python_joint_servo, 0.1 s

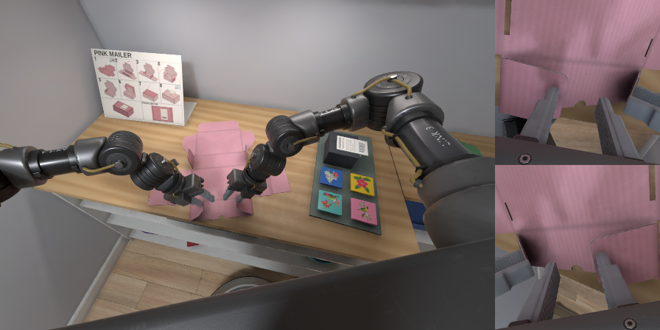R joints 83 23 -109 114 -42 -14 -4, 430 -18 63, 2 49 -87, -5 -87 -49, 40. L joints 76 32 -98 113 -52 -9 -19, 434 75 62, -3 -48 -88, -5 -88 48, 41. Torso joints 754. Head -10 53. Camera 125 -12 642, 59 -10 -80, -17 -98 0
right.servo_j([1.457, 0.395, -1.910, 1.984, -0.734, -0.238, -0.077])
right.gripper.move(0.040)
left.servo_j([1.335, 0.563, -1.709, 1.979, -0.913, -0.149, -0.332])
left.gripper.move(0.041)
torso.move(0.754)
head.move(-0.174, 0.924)

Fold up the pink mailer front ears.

right.servo_j([1.565, 0.404, -1.906, 2.009, -0.806, -0.157, -0.003])
right.gripper.move(0.046)
left.servo_j([1.430, 0.570, -1.691, 1.990, -1.002, -0.074, -0.271])
left.gripper.move(0.047)
